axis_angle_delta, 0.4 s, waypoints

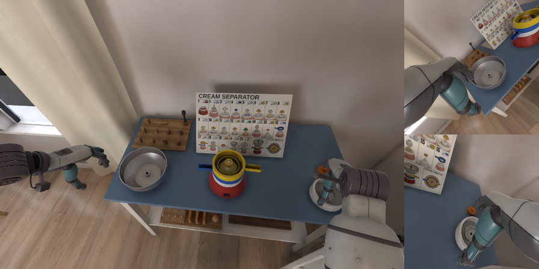R 444 -671 105, 0 0 -100, 82 -57 0, 119, tips 21 -24 146, 30 139 148, 6 140 149. L 520 169 220, 0 0 -100, -87 50 0, 76, tips 21 -9 153, 34 -106 154, 9 -106 154. Base. Camera 147 -222 810, 65 -1 -76, -8 -99 -6

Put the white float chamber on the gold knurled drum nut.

right position: -1.2 -4.0 -2.3; rotation: -0.65 -0.25 -0.72 0.3; thumb: 0.0 0.0 0.0; index: 0.0 0.1 0.0; middle: 0.0 0.0 0.0
left position: 0.0 0.0 0.0; rotation: 0.90 0.43 0.05 0.1; gripper: 7.7; thumb: 0.0 0.0 0.0; index: 0.0 0.0 0.0; middle: 0.0 0.0 0.0
base: 0.0 0.0 0.0
